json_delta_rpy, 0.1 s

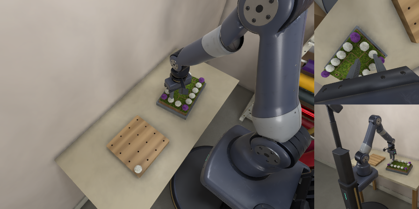R 449 -78 112, 1 -1 -100, 38 92 -1, 41. Base. Camera 228 332 770, 33 -40 -86, -78 -63 -1

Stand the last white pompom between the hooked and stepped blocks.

{"arm": {"position": {"x": -6.5, "y": 28.8, "z": 0.3}}}
